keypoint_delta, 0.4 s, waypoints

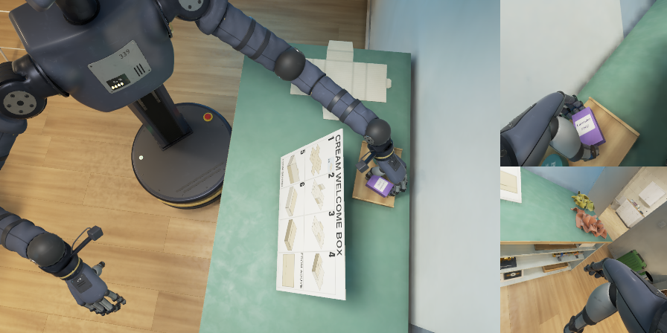R -428 973 -31, 0 100 0, 55 0 -84, 96, tips 15 -12 123, 21 106 124, 4 106 125, -13 107 122, -28 104 102. L 351 1091 262, -10 98 -14, -81 0 59, 66, tips 15 -5 125, 21 -86 125, 4 -86 125, -13 -85 122, -28 -83 109. Base. Camera 1121, -5 96 29, 100 5 0

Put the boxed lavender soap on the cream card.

R500500500 L506446537512500490488500508t500488500i500507500m500504500r500502500l500500500 B500500500
